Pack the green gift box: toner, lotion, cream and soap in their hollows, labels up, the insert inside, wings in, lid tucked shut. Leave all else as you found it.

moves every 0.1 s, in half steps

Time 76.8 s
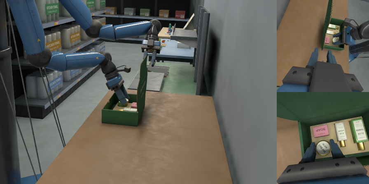C518 R492630616550586491483500401047e402567570 L517590643489577437401499517031e445551671

R496508502495500467500
R492512499496500474500
R494514499499500486500
hold
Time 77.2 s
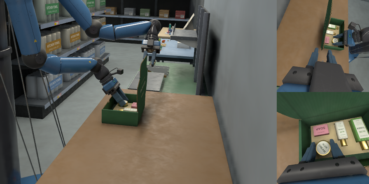C518 R490633616563577490483501401047e398568568 L517590643489577437401499517031e445551671

R500502500
hold
hold
R500500500500500500511
hold
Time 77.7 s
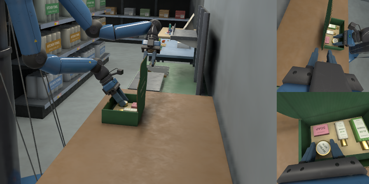C518 R490633616563577490483501401047e398568568 L517590643489577437401499517031e445551671

hold
hold
hold
hold
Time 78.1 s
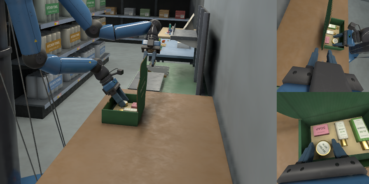C518 R490633616563577490483501401058e398568568 L517590643489577437401499517031e445551671

R498498500
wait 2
R500500500
hold
R500496500
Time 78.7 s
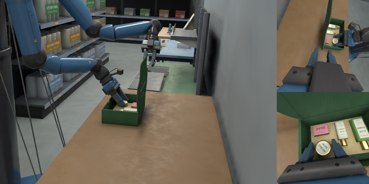C518 R490633616563577490483501401058e398568568 L517590643489577437401499517031e445551671

R496474500
R490452497
R485440487508504501500
R484438472520508502474
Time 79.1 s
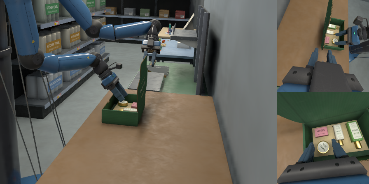C518 R488624615563577491482503402058e395569565 L517590643489577437401499517031e445551671

R487440451534516503500
R490440433543524508500
R495440423547530512500
R501440422549534517500
